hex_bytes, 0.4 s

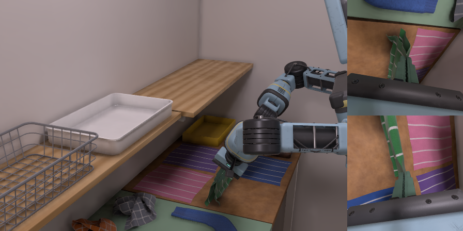R 249 734 1602, -53 84 -6, -80 -48 35, 2. L 165 734 1419, -34 84 42, -80 -50 34, 2. Base. Camera 842, 0 33 94, 100 0 0

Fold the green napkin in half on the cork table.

7DD60086E84D802816F9282B60C8728488057F6FA0800800800
